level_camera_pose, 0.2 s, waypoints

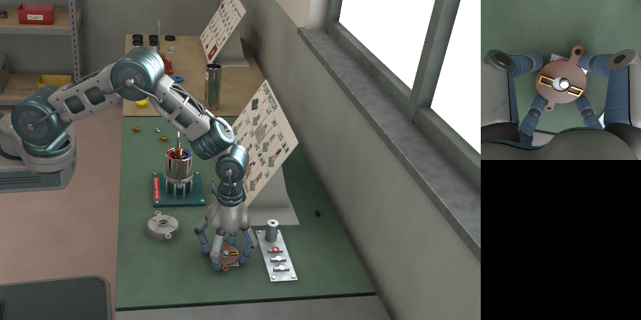R 33 898 1078, 0 100 0, 95 0 -32, 76, tips 0 -47 158, 48 0 157, 0 48 157, -48 0 158. Base. Camera 919, 4 50 86, 100 -8 0
R508725519500600500595500468076t500500500i500500500m500500500r500500500 B500500500

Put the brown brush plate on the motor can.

R508725519500600500595500468058t500505499i493500499m500493499r507500499
